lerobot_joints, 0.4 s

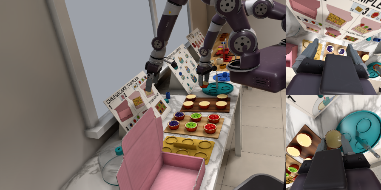R joints -22 62 12 78 -5 19 19, 520 -13 86, 15 2 -99, 13 -99 0, 49. L joints 38 18 24 108 2 10 -2, 396 448 261, 27 20 -94, 61 -79 0, 94. Torso joints 823. Base. Camera -563 995 686, 82 -42 -39, -51 -84 -17
{"right_j1.pos": -21.6, "right_j2.pos": 61.7, "right_j3.pos": 12.2, "right_j4.pos": 78.5, "right_j5.pos": -5.4, "right_j6.pos": 19.3, "right_j7.pos": 19.1, "right_grip.pos": 52, "left_j1.pos": 37.9, "left_j2.pos": 18.0, "left_j3.pos": 24.5, "left_j4.pos": 107.6, "left_j5.pos": 1.8, "left_j6.pos": 10.3, "left_j7.pos": -2.0, "left_grip.pos": 100, "t1.pos": 822.6, "forward.pos": 0.0, "left.pos": 0.0, "turn_left.pos": 0.0}

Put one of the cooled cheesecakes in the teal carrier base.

{"right_j1.pos": -13.9, "right_j2.pos": 64.3, "right_j3.pos": 11.5, "right_j4.pos": 74.1, "right_j5.pos": -9.3, "right_j6.pos": 22.8, "right_j7.pos": 32.7, "right_grip.pos": 51, "left_j1.pos": 37.9, "left_j2.pos": 18.0, "left_j3.pos": 24.5, "left_j4.pos": 107.6, "left_j5.pos": 1.8, "left_j6.pos": 10.3, "left_j7.pos": -2.0, "left_grip.pos": 100, "t1.pos": 822.6, "forward.pos": 0.0, "left.pos": -0.1, "turn_left.pos": 0.0}
